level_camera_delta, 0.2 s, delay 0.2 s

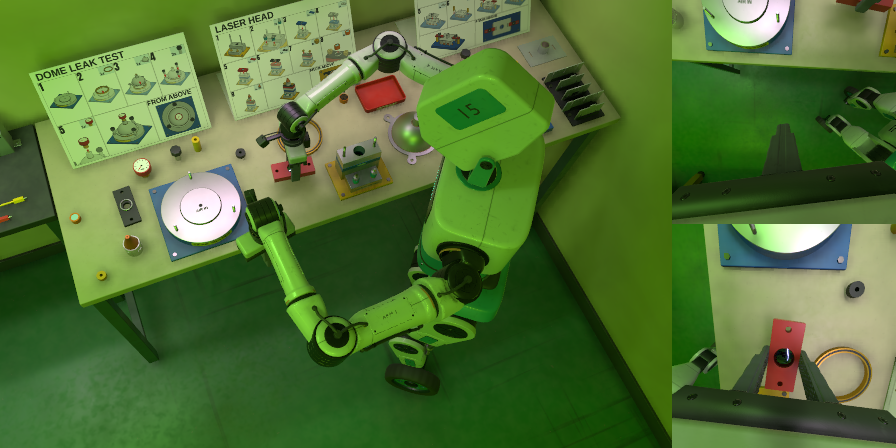R -46 1585 911, -1 100 0, -26 0 97, 50. L -94 1458 579, 0 100 0, 83 0 55, 0. Base. Camera 2506, 4 91 42, 100 -5 0

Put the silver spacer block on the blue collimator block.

R522407505500498499487 L500500500500500500501 B500500500
